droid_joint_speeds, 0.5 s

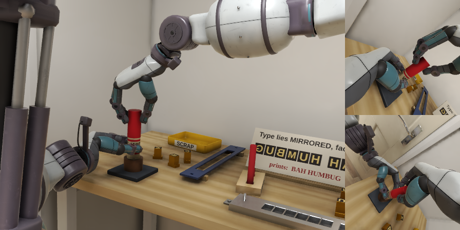R joints 81 25 -98 108 72 -41 -27, 513 174 160, 28 9 -95, -28 96 1, 26, tips 22 35 152, 31 81 154, 6 82 154. L joints -20 0 -1 116 -42 -9 126, 510 182 77, 83 -53 -17, -53 -85 1, 27, tips 21 -34 153, 30 -81 154, 6 -82 154. Torso joints 569. Base. Camera -330 -309 366, 90 40 -20, 41 -91 5

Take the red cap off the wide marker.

[0.02, 0.00, 0.01, 0.01, 0.02, -0.01, 0.00, 0.91, 0.000, 0.000, 0.000, 0.000, 0.000, 0.000, 0.000, 0.000, 0.000, 0.00, -0.03, 0.02, -0.03, -0.01, 0.04, -0.01, 0.90, 0.000, 0.000, 0.000, 0.000, 0.000, 0.000, 0.000, 0.000, 0.000, 0.000, 0.000, 0.000, 0.000]
